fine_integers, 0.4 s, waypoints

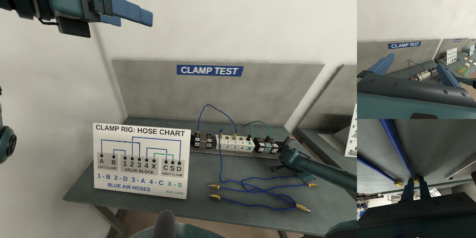R 374 -643 16, -3 -72 -70, 100 -3 -1, 15. L 442 66 601, 67 -72 -18, -74 -68 -3, 110. Base. Camera 117 -8 577, 81 -7 -58, -9 -100 0
37413,-64260,1568,17777,17354,-7651,1532,44188,6632,60111,19092,-8640,16088,11000,0,0,0

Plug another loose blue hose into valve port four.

37218,-64271,1574,17800,17384,-7691,0,44143,6613,60158,19088,-8644,16095,11000,-1,-8,-3
